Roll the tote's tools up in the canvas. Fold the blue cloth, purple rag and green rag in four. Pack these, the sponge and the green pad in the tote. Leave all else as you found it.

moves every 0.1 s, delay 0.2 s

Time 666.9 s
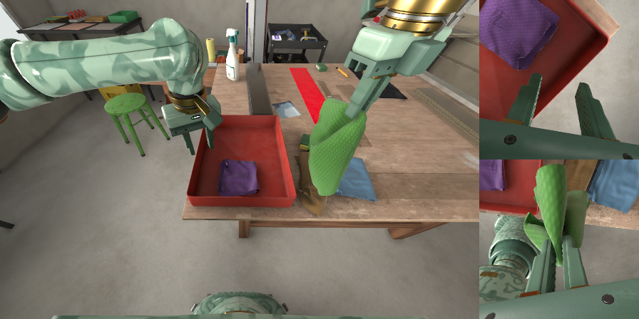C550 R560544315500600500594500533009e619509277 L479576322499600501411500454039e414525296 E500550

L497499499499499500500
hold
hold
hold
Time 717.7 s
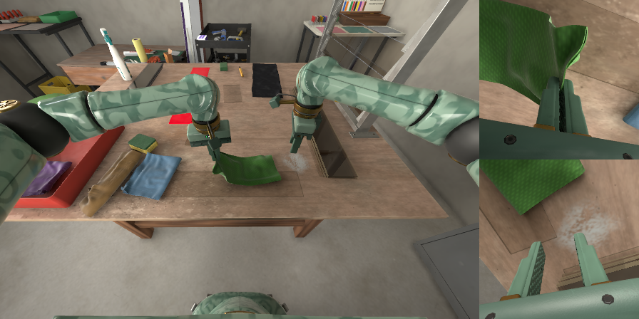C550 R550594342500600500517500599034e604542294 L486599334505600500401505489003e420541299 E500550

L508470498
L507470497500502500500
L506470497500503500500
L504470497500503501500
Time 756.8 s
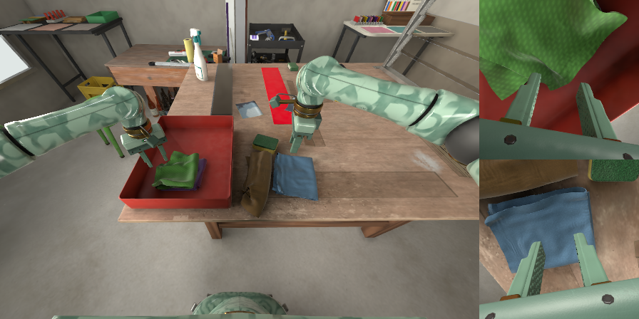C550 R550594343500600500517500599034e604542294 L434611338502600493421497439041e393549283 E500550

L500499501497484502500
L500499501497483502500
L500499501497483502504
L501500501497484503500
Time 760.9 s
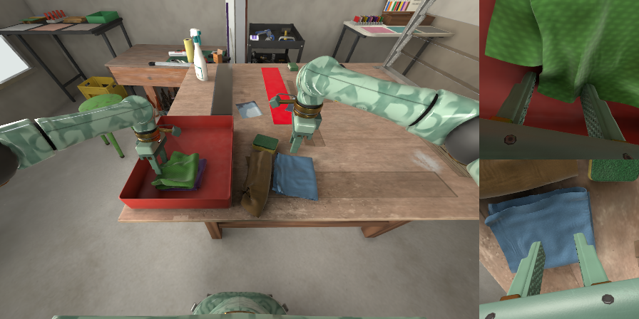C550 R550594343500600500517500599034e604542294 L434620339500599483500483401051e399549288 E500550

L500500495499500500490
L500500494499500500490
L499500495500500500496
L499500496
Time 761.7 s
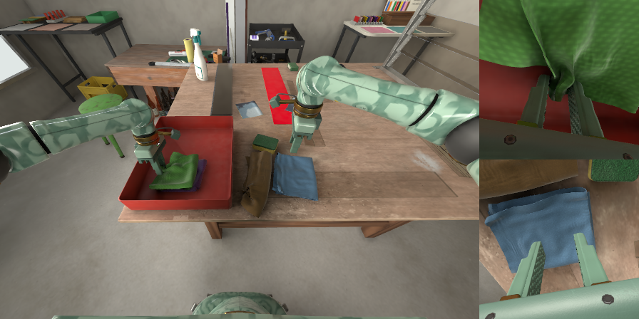C550 R550594343500600500517500599034e604542294 L434621336500599483500483401023e397549286 E500550

L500501495500500500493
L500501495
L500501496500500500496
L500501495
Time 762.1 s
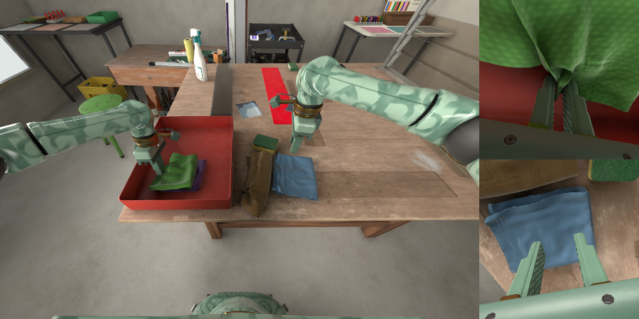C550 R550594343500600500517500599034e604542294 L434621335500599483500483401011e396549285 E500550

L500501496
L500501497
L500501498
hold
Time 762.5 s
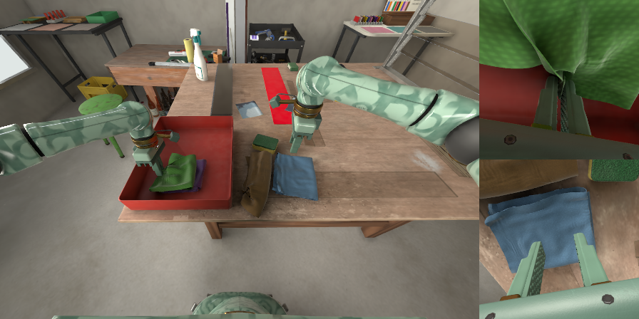C550 R550594343500600500517500599034e604542294 L434621333500599483500483401006e395549284 E500550

hold
hold
hold
L500500499
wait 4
L500499499
L500497499
L500494500500500500490
L500491501
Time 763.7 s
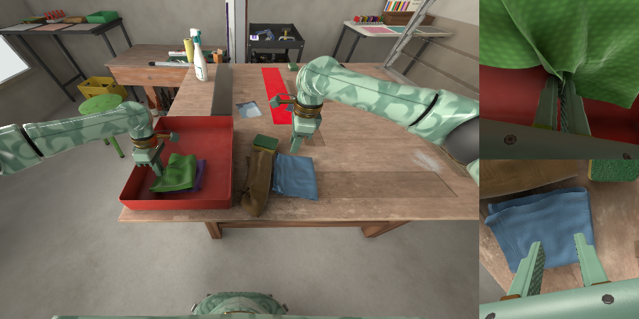C550 R550594343500600500517500599034e604542294 L434621333500599483500483401006e395548284 E500550

L500492503
L501494506
L502497508
L503498509
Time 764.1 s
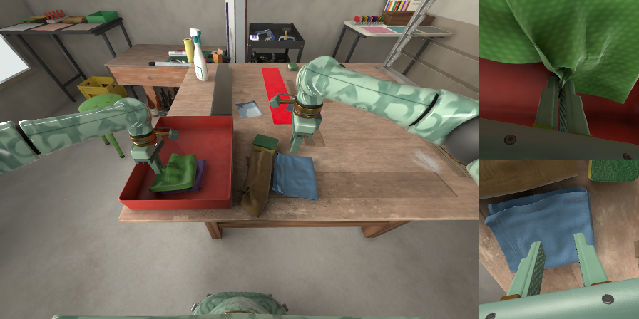C550 R550594343500600500517500599034e604542294 L434618334500599483500483401005e395547285 E500550

L502499508
L502499508
L502499508
L502499509
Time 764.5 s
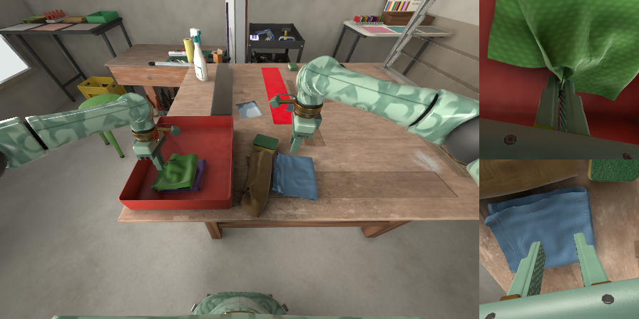C550 R550594343500600500517500599034e604542294 L435617337500598483500483402005e397547286 E500550

L502499509
L502499508
L502499508
L502499508
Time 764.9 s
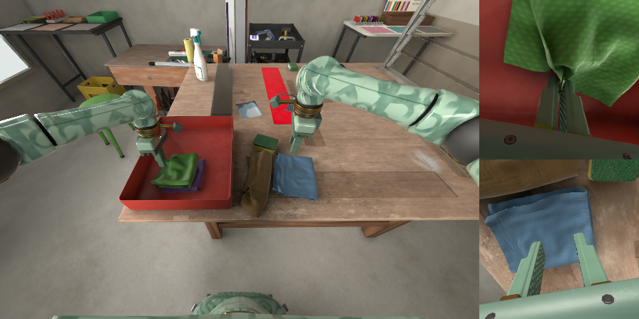C550 R550594343500600500517500599034e604542294 L435617341500598483500483402005e401548289 E500550

L502499509
L502498508
L502498507
L501499505
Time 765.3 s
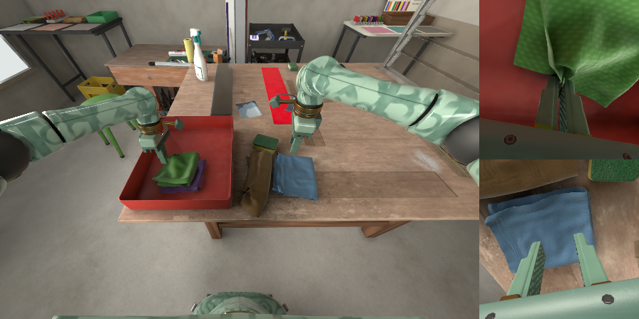C550 R550594343500600500517500599034e604542294 L436617344500598483500483402005e404548291 E500550

hold
hold
hold
L501502500
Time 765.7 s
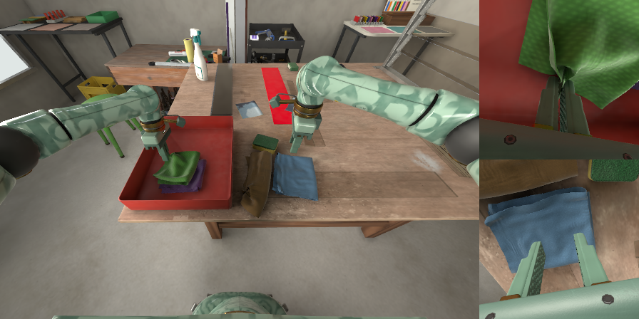C550 R550594343500600500517500599034e604542294 L437617347500599483500483401005e406548292 E500550

L502504500500500500510
L502503502500500500507
L500500504500500501510
L500499506
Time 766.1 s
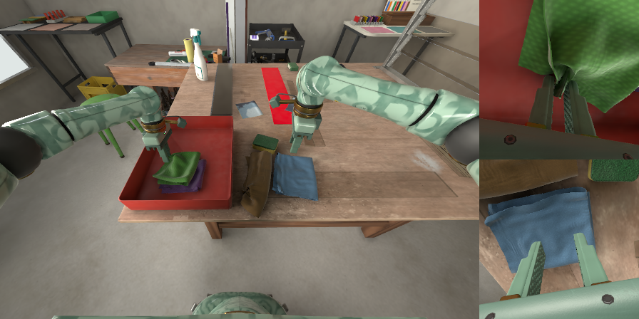C550 R550594343500600500517500599034e604542294 L437618347500599483500483401012e407549293 E500550

L500498506500500500511
L500498506
L500498506
L501497509502500500500
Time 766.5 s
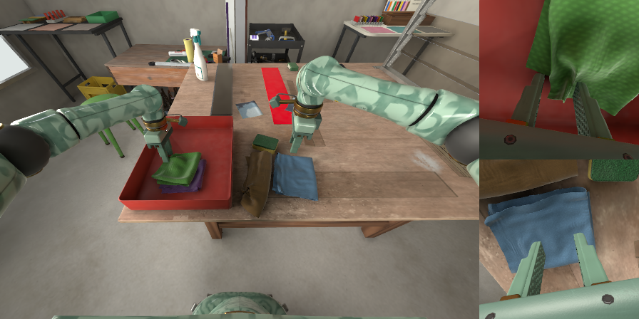C550 R550594343500600500517500599034e603542294 L437617349500598482500482402034e409549294 E500550

L500495512505500500500
L500489515507500500500
L501483515508500500500
L503478509508500500500
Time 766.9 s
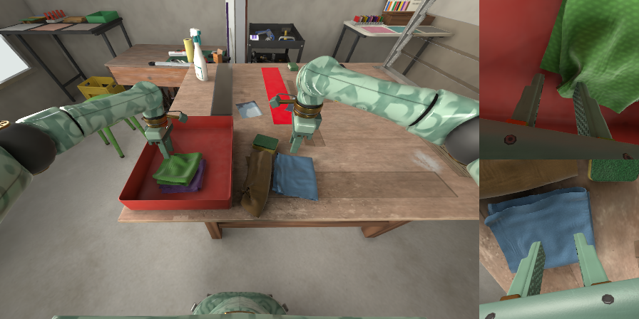C550 R550594343500600500517500599034e604542294 L437616354500599487500487401034e411549295 E500550

L503475502507500501500
L504474497505500500500
L506475494504500500500
L510479491
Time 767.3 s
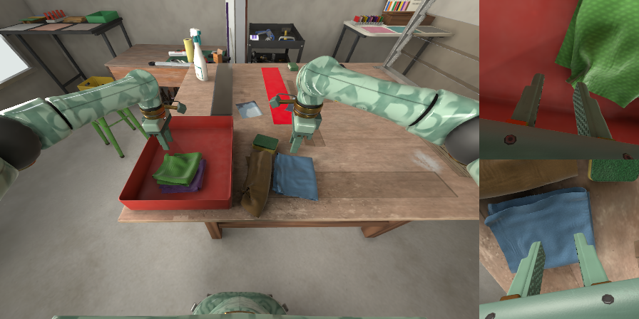C550 R550594343500600500517500599034e604542294 L438607357499600497500497400034e408545294 E500550

L513482487501500500503
L515484485
L515484485e497486499
L516485485
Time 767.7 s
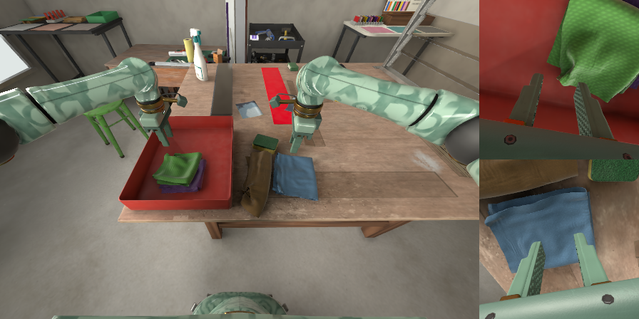C550 R550594343500600500517500599034e604542294 L443599353500600500500500400037e405540292 E500550

L516485484
L516484484
L516485484500500500503
L516485485
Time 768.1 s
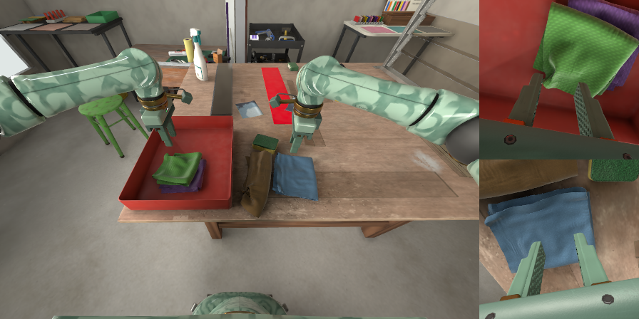C550 R550594342500600500517500599034e604542294 L449592347500600500500500400037e403535291 E500550

L515486485
L513487488
L510491491
L505495495
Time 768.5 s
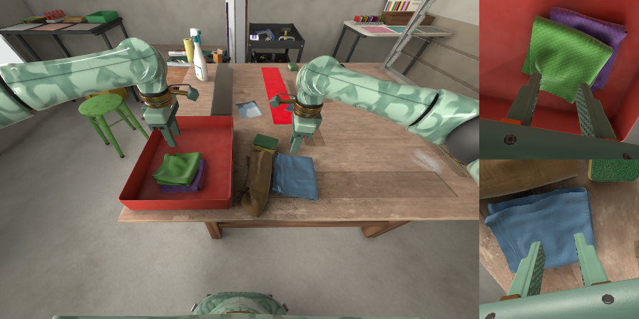C550 R550594342500600500517500599034e604542294 L456586341499600501500501400040e403531291 E500550

hold
hold
hold
B500497500
B500486500
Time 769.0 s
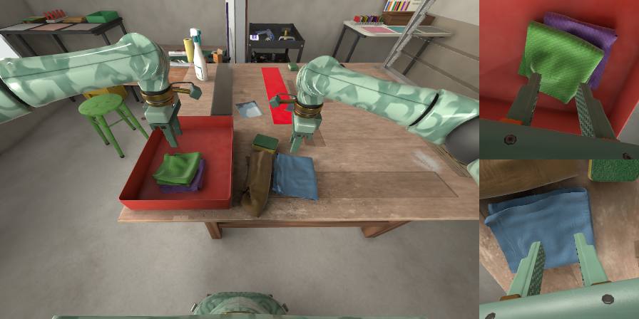C550 R550594342500600500517500599034e604542294 L457585339500600500500500400040e404529291 E500550

B501472500
B501459501
B501449501
B501444501
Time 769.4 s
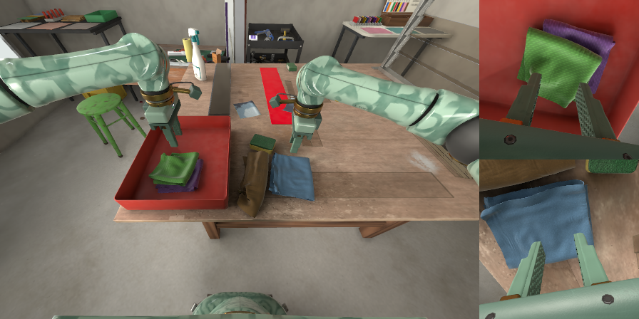C550 R550594342500600500517500599034e605542294 L458585339500600500500500400040e405529292 E500550

B501444501
B501448501
B501457501
B500469500
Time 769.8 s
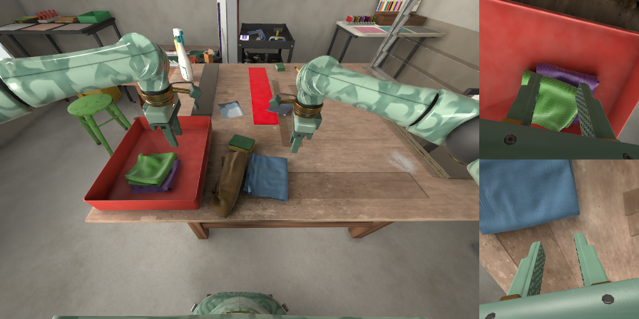C550 R550594342500600500517500599034e606542294 L457585339499600500500500400040e406529291 E500550

B500485500
hold
hold
hold
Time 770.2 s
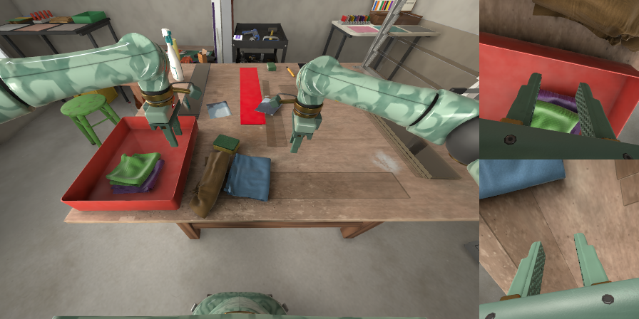C550 R550594342499600500517500599034e603542294 L457585339499600500500500400040e403529291 E500550

hold
L501499499
hold
hold
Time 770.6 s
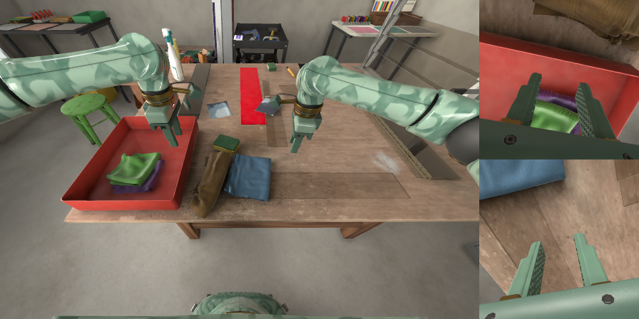C550 R550594342500600500517500599034e603542294 L457585339499600500500500400040e403529291 E500550

hold
R499500500500496500500 L505500497500497500500
R498500500500492500500 L510502495500493500500
R496501501501488501500 L517503492501489500500
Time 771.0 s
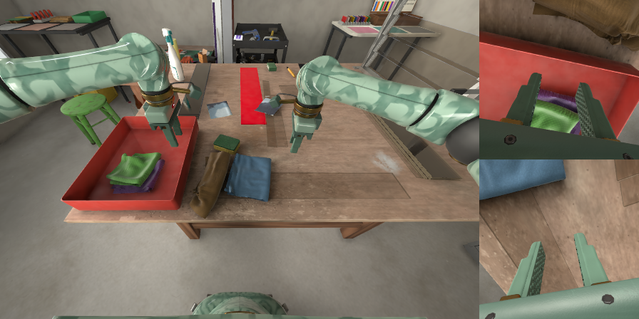C550 R550594342500600500517500599034e604542294 L457585339500600500500500400040e404529291 E500550

R496501502501485501500 L522504490501486501500
R495501502501482501500 L525504489501485501500
R495501501501482500503 L525504489500484500500
R494501501501482500500 L525504489500484500500
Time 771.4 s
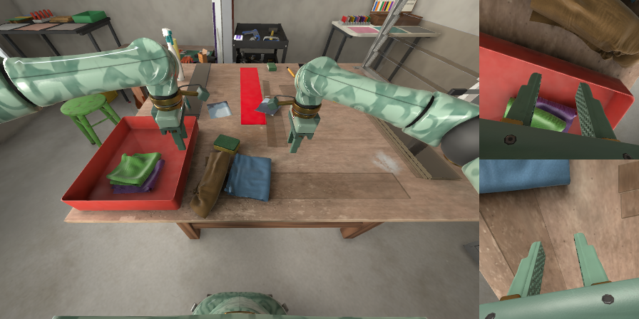C550 R549594343499600500501500600034e603543294 L464586336499600501515501401040e407528293 E500550

R494501502501482501500 L524504489500484500500
R495501502500482501500 L524505489501485500500
R495501501500482501500 L524505488501485500500
R495501501501482501500 L525504488501485500500
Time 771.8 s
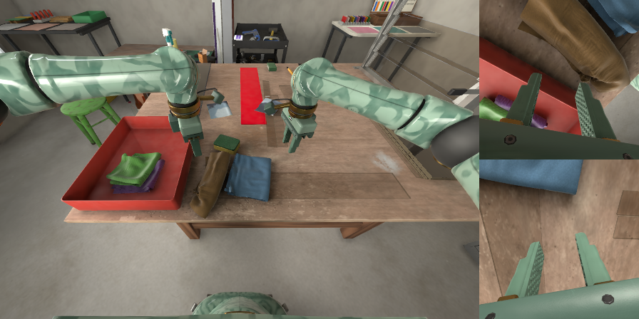C550 R546595344499600501475499597037e601545295 L474588332498600501537502407040e413525296 E500550

R495501502501482500500 L525504489500484500500
R495501502501482500500 L525504489500484500500
R495501502501482501500 L524504489501484500500
R495501501501483501500 L524504489501485500500
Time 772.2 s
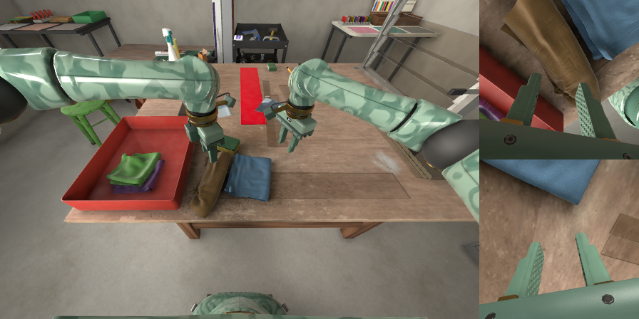C550 R544596345498600501448498585037e598548296 L486591327497600501559503420040e423523299 E500550

R495501501501482501500 L525505488500485500500
R495502501501482500500 L525505489500485500500
R495502501501482500503 L524505489501484500500
R495502501501482501500 L524504489501484500500
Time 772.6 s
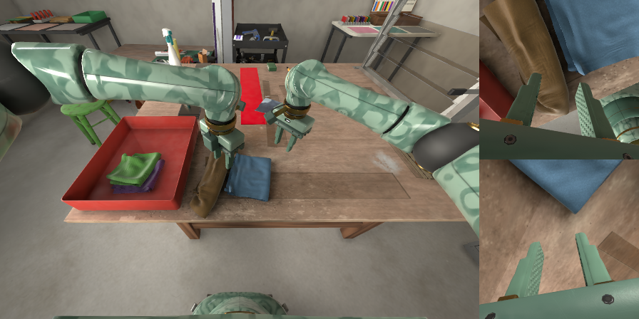C550 R542596346496600501430497571037e597550296 L495592324496600501574504433040e430521301 E500550

R495502500501482501500 L524504488501485500500
R496502500501483501500 L524505489500485500500
R495502500501483501500 L524506490500485500500
R493505499500485501500 L525509491501486500500
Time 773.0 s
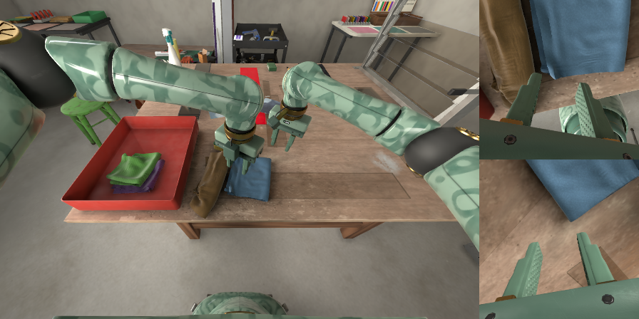C550 R540598346495600501412495548040e595553296 L506595319495600501588505454040e443519302 E500550

R490509499501487500500 L526514492501488500500
R489512497501489500500 L526518495501490500500
R488515495501490501500 L525520496501491500500
R490518494501492501500 L522522496501492501500
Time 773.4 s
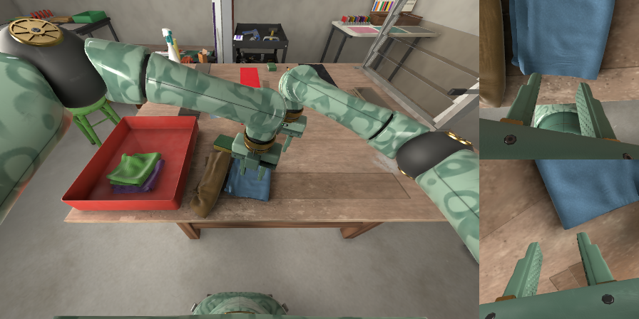C550 R537601346495600501404494528040e592556297 L517600316494600501596506472040e455521302 E500550

R491520495501493501500 L518523497501493500500
R494519497 L511521498
R497516499 L504517499
R500509499 L501509499500500500500
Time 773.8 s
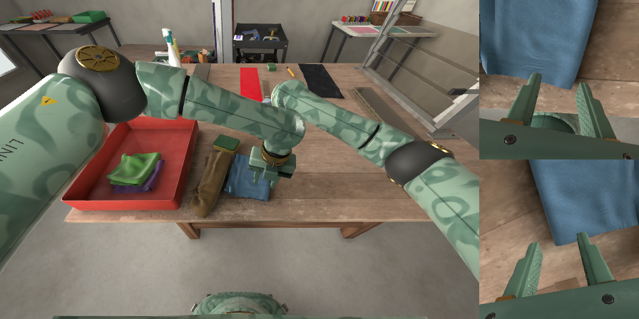C550 R533609344493600501402493517040e590562295 L525609314493600501598507483040e464527301 E500550

L500503499
hold
R500499500
L499500500
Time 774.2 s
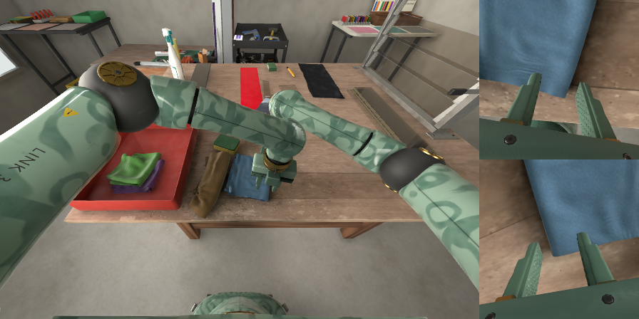C550 R533612344493600501402493517040e590564295 L526613314493600501598507483040e465529301 E500550

R500501500 L500501500
R500503499 L500503500
R500506499 L500505500
R500508499 L500507500
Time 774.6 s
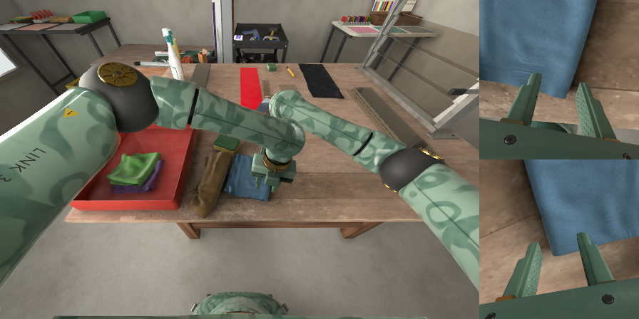C550 R533612344493600501402493517040e590564295 L526613314493600501598507483040e465529301 E500550

R500509499 L500508500
R500509500 L500508500
R500509500 L500507499
R500508500 L500507499
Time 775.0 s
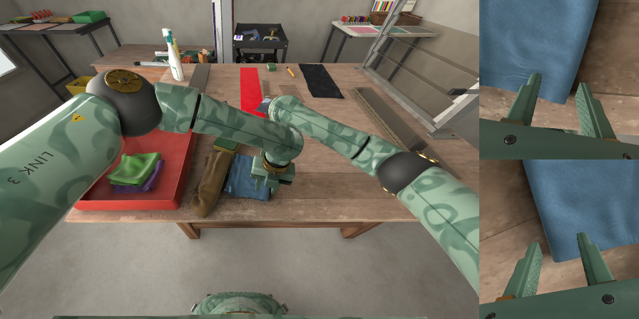C550 R533616344493600501402493517040e589566294 L526616315493600501598507483040e465531301 E500550

R500507499 L500507499
R500505499 L500505500
L500502500
hold
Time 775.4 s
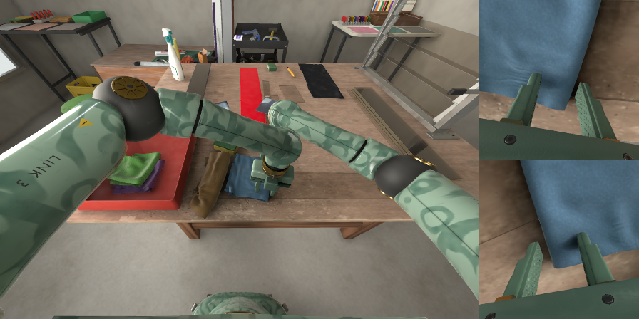C550 R533619344493600501402493517040e589567294 L526619315493600501598507483040e465534301 E500550

hold
L500500499
R500500500 L500501500
R500501500
R499501499 L500501500
R499501499 L499501499
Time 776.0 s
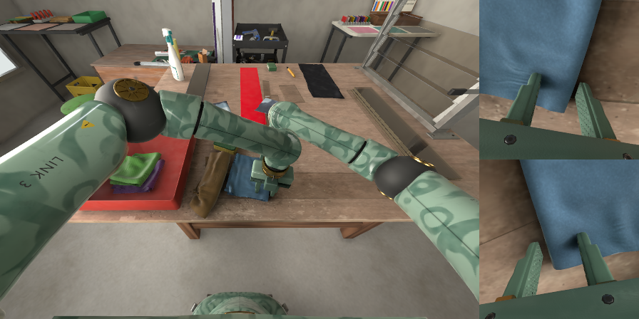C550 R533620344493600501402493517040e589568293 L526620315493600501598507483040e466534301 E500550

R500501499 L499501499
R500501500 L500501500
R500501500 L500502500
R499501500500500500494 L499502500500500500495
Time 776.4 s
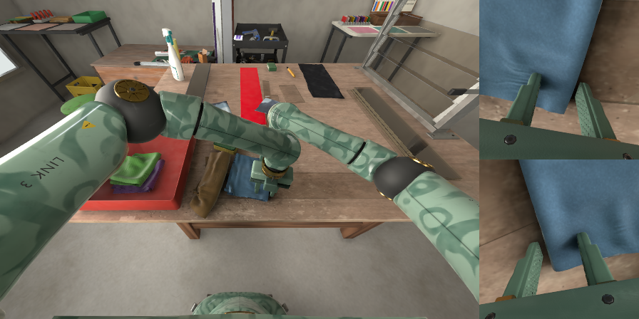C550 R533621344493600501402493517040e589568293 L525621315493600501598507483040e466535301 E500550

R498501500 L498502500
R497501500500500500493 L496501500500500500494
R496501500 L496501500
R496501500500500500491 L496501500500500500490
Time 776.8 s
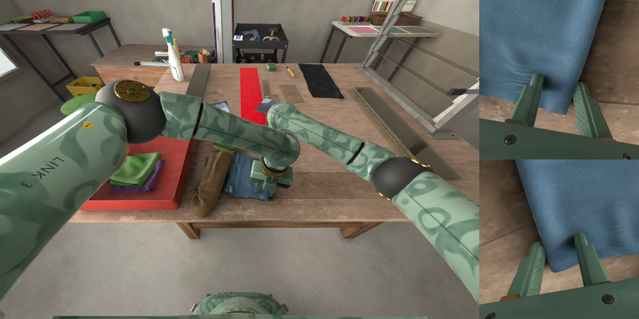C550 R532621344493600501402493517029e588569293 L525621315493600501598507483029e465535301 E500550

R497500500 L496501500500500500490
R497501500500500500496 L496502500500500500497
R496501500 L496501500
R496500500500500500494 L496501500500500500494
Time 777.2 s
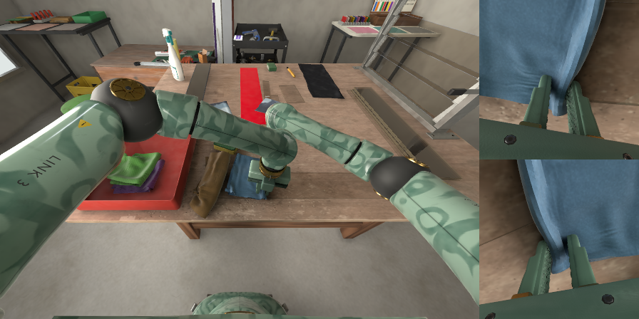C550 R531621345493600501402493517016e587569294 L524621315493600501598507483016e464534302 E500550

R496501501 L496501501
R496501501500500500496 L496501501500499500496
R496500500 L496501500
R497501500 L496501500
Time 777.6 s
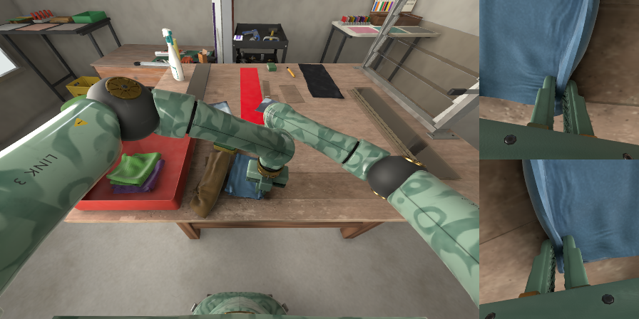C550 R529621345493600501402493517008e586568294 L522620316493600501598507483008e463534302 E500550

hold
R499500500
hold
hold
